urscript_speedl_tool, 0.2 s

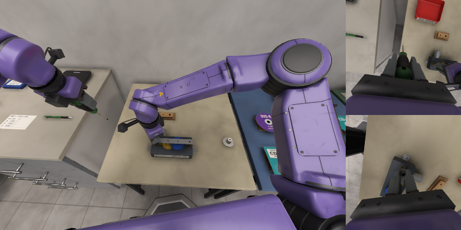R -77 478 250, 0 100 0, -52 0 85, 16. L -292 320 296, 2 95 31, 100 0 -5, 35. Base. Head -8 52. Camera 575, 0 79 62, 100 0 0

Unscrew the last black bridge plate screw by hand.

speedl(in_tool([0.000, 0.000, 0.000, 0.01, 0.00, 2.08]), a=5) # right
rq_move(210) # right
speedl(in_tool([0.000, 0.000, 0.000, 0.00, 0.00, 0.00]), a=5) # left
rq_move(186) # left
set_base([0.000, 0.000, 0.00])
set_head([0.00, 0.00])
